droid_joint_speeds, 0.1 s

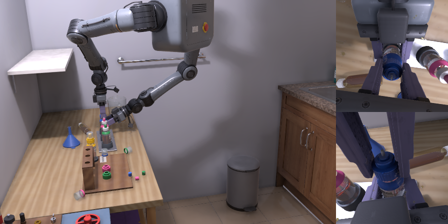R joints 14 10 -56 64 -7 5 15, 469 100 63, 53 76 -38, 82 -57 1, 41. L joints 83 12 -129 81 -49 0 -154, 467 97 117, -1 0 -100, -71 71 0, 34. Torso joints 656. Base. Camera -843 1400 717, 53 -79 -31, -84 -55 -3

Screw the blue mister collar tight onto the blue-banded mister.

[0.00, 0.00, 0.00, 0.00, 0.00, 0.00, 0.00, 0.67, 0.11, -0.10, -0.22, 0.03, 0.18, 0.11, -0.83, 1.00, 0.000, 0.000, 0.000, 0.00]
